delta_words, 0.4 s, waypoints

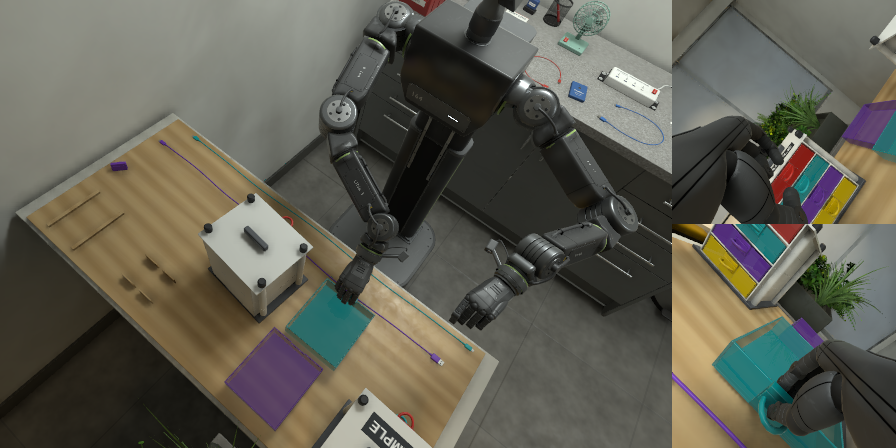R 170 957 355, -12 97 -20, -46 -24 -86, 4, tips 13 32 104, 18 49 106, 3 48 105, -11 47 102, -23 43 92. L 347 753 243, -34 86 -39, 74 50 45, 15, tips 14 -20 90, 14 -59 92, 5 -36 62, -8 -34 55, -18 -33 50. Base. Camera 1010, 12 85 51, 99 -14 0

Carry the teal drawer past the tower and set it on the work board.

R left 2 down 12 near 4 cw 2 close 4t499528485i498477488m501490495r501496498l501499500 L right 0 tipaway 0t500500500i500500500m500500499r500500499l501500499 B500500500
